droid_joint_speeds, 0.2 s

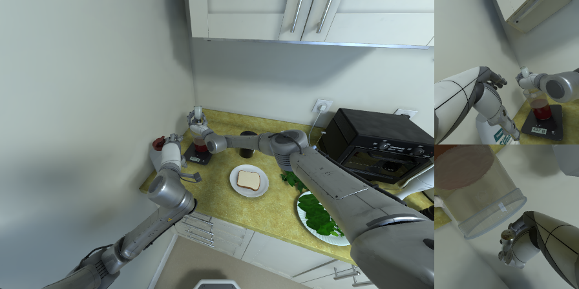R joints 76 16 -100 47 -69 -41 59, 860 106 238, 94 -2 35, 8 99 -14, 20, tips 15 30 133, 25 60 134, 7 71 134, -11 72 131. L joints 15 22 -42 131 -40 -78 68, 576 145 227, 71 -6 -71, -69 -28 -67, 104, tips 9 10 133, 25 -112 135, 6 -113 135, -11 -113 131. Torso joints 857. Base. Head 0 41. Camera 141 1 653, 75 0 -66, 0 -100 0

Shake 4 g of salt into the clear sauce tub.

[0.00, 0.00, 0.00, 0.00, 0.00, 0.00, 0.00, 0.95, 0.000, 0.000, 0.000, 0.000, 0.000, 0.000, 0.000, 0.000, 0.000, 0.000, 0.000, 0.000, 0.00, 0.00, 0.00, 0.00, 0.00, 0.00, 0.00, 0.00, 0.000, 0.000, 0.000, 0.000, 0.000, 0.000, 0.000, 0.000, 0.000, 0.000, 0.000, 0.000, 0.000, 0.000, 0.000, 0.00, 0.00, 0.00]
